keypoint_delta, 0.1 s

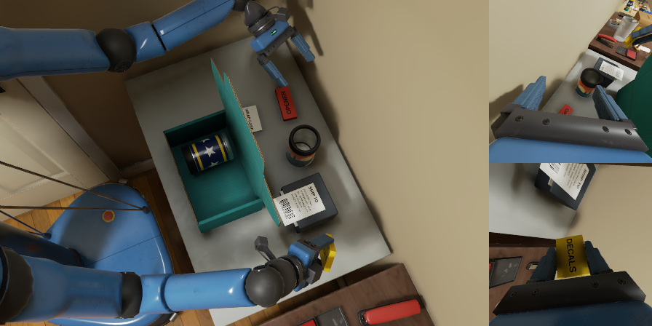R 182 1116 151, 62 68 39, 22 -63 75, 54. L 132 1080 597, 62 50 -60, -70 0 -72, 91. Base. Camera 1301, 0 95 31, 100 0 0

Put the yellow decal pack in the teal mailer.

R475495502521487480485521496 L500500500
